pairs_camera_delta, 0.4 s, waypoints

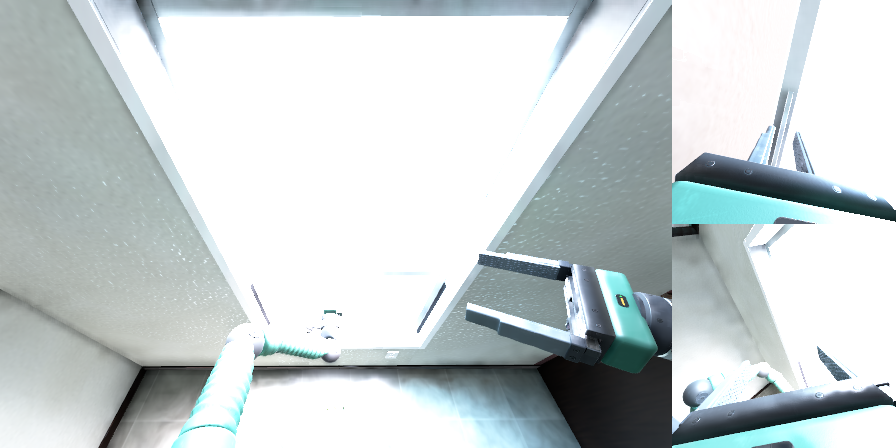R 215 87 341, -81 -14 57, 55 -50 67, 110. L -22 251 975, -1 -68 73, 0 -73 -68, 32. Base. Head 0 43. Camera 1907, 0 -73 -68

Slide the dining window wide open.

R: position x=+0 y=+0 z=+0 rotation rx=+0.0 ry=+0.0 rz=-0.1 | L: position x=+0 y=-20 z=+31 rotation rx=-0.1 ry=+0.1 rz=+0.1 | base forward=+0 left=+0 turn_left=+0.0
